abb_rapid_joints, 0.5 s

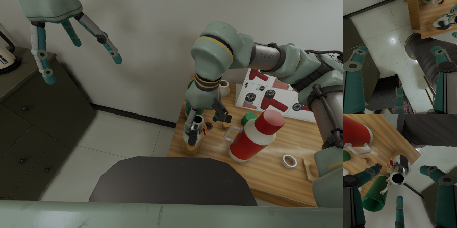R joints 83 25 -73 127 -137 134 145, 366 -78 258, 0 0 -100, 6 100 0, 98, tips 0 -57 146, 50 28 147, -50 29 146. L joints 120 45 -86 111 -110 134 -69, 397 217 450, 0 0 -100, 0 -100 0, 142, tips 0 82 147, 71 -41 147, -71 -41 147. Torso joints 412. Base. Camera 98 3 656, 57 1 -82, 2 -100 0
T_ROB_R: MoveAbsJ [82.5,25.3,-72.5,126.8,-136.8,133.7,144.5], vmax, fine, tool0;
T_ROB_R: g_MoveTo 98.2;
T_ROB_R: Set_thumb [0.0,-57.1,146.1];
T_ROB_R: Set_index [49.5,28.3,146.5];
T_ROB_R: Set_middle [-49.6,28.5,146.3];
T_ROB_L: MoveAbsJ [120.4,45.3,-85.8,110.6,-109.6,133.8,-69.1], vmax, fine, tool0;
T_ROB_L: g_MoveTo 142.1;
T_ROB_L: Set_thumb [0.0,82.0,146.6];
T_ROB_L: Set_index [71.1,-41.0,146.5];
T_ROB_L: Set_middle [-71.1,-41.0,146.5];
Set_torso [411.6];
Set_base [0.0,0.0,0.0];

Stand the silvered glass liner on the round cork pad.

T_ROB_R: MoveAbsJ [79.7,26.1,-74.7,126.9,-139.4,131.3,144.6], vmax, fine, tool0;
T_ROB_R: g_MoveTo 56.7;
T_ROB_R: Set_thumb [0.0,-38.4,146.1];
T_ROB_R: Set_index [29.2,16.5,146.6];
T_ROB_R: Set_middle [-29.1,16.7,146.4];
Set_base [-0.1,0.0,0.0];
